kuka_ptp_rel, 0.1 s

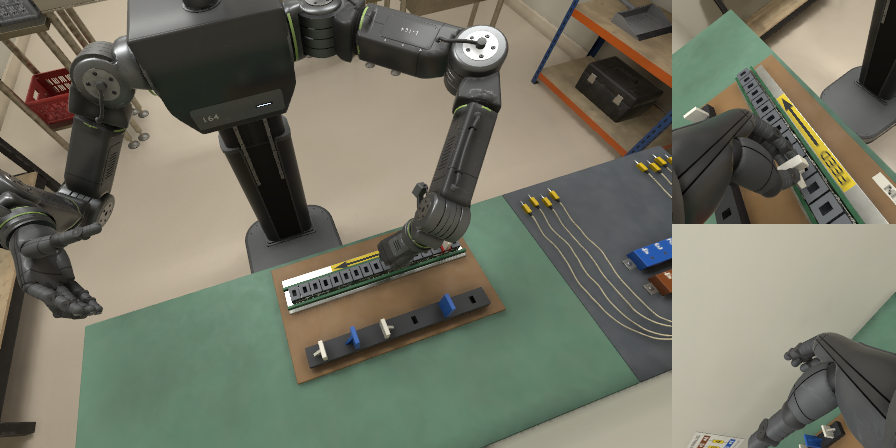R joints 14 37 17 133 68 -62 103, 483 -218 397, 36 93 8, 89 -32 -32, 81, tips 13 -10 103, 18 89 104, 3 90 105, -11 90 102, -24 88 86. L joints 89 51 -108 92 111 -68 -55, 466 239 97, -17 32 -93, 5 95 31, 6, tips 12 -28 104, 20 -46 105, 5 -48 105, -8 -35 47, -18 -35 43. Torso joints 798. Base. Camera 734 46 751, -50 11 -86, 31 95 -5

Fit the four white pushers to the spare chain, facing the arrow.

L: PTP_REL {A1 -0.46, A2 0.32, A3 0.13, A4 -0.25, A5 0.52, A6 0.73, A7 1.06}
L: GRIP(0.0)
